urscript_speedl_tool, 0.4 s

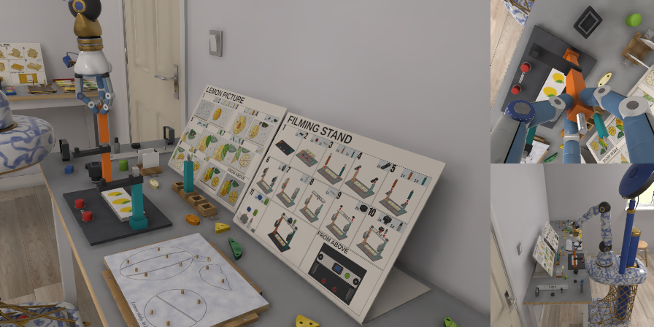R -374 235 1056, 4 100 4, 84 -6 54, 11, tips 0 -7 145, 16 8 145, -14 7 146. Base. Camera 476, 1 33 94, 100 -4 0

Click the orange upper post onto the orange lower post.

speedl(in_tool([-0.001, -0.002, 0.024, -0.01, -0.01, 0.00]), a=5)
rq_move(255)
set_thumb([0.000, 0.000, 0.000])
set_index([0.000, 0.000, 0.000])
set_middle([0.000, 0.000, 0.000])
set_base([0.000, 0.000, 0.000])
